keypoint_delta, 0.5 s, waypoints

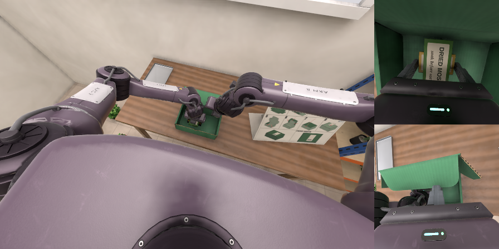R 127 524 330, -8 86 50, 93 24 -28, 0. L 51 710 356, 7 97 25, 96 0 -29, 93. Base. Camera 1558, 0 91 41, 100 0 0

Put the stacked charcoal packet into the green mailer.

R517501480493505490501507488 L500504501512500495487500502 B500500500
